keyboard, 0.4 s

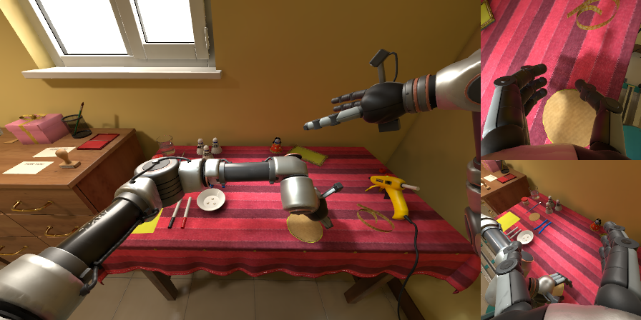R 219 159 402, -56 50 66, 75 -5 67, 126, tips 0 -75 145, 23 74 147, 0 74 147, -23 74 147. L 272 467 348, 59 72 37, 30 24 -93, 45, tips 0 32 145, 23 -30 146, 0 -30 146, -23 -30 146. Base. Camera 520, 0 60 80, 100 0 0

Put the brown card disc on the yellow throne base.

L> d13 f26 w3
